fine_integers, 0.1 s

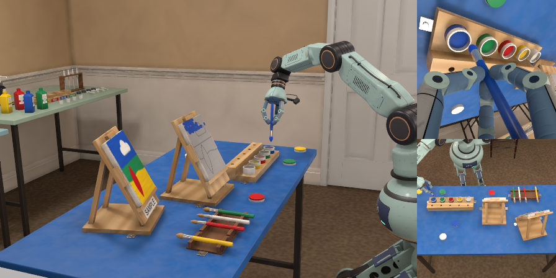R 412 -393 155, 15 49 -86, 30 81 51, 8, tips 0 -11 145, 11 6 145, -11 6 145. Base. Camera 427 1634 608, 12 -96 -25, -99 -12 -1
41163,-39337,15453,5066,29227,8145,785,0,-1074,14454,1138,594,14529,-1072,583,14542,0,0,0

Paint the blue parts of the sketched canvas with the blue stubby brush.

41569,-39516,14546,5103,29324,8003,0,0,-774,14354,238,394,14129,-272,383,14142,-17,0,1
